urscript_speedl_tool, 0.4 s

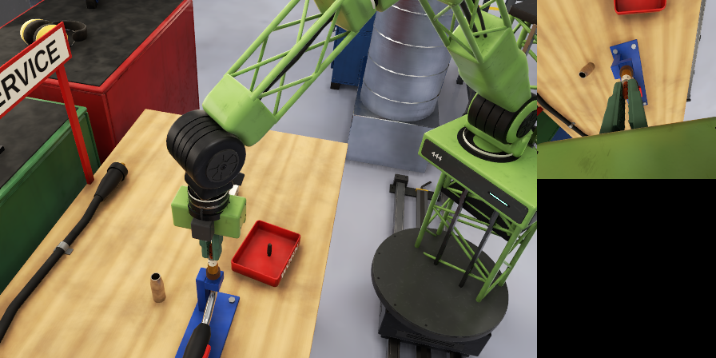R -72 672 545, 0 100 0, 97 0 -22, 8. Camera 841, 3 66 75, 100 -4 0

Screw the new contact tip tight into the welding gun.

speedl(in_tool([0.000, -0.001, 0.000, -0.01, 0.00, 1.53]), a=5)
rq_move(254)
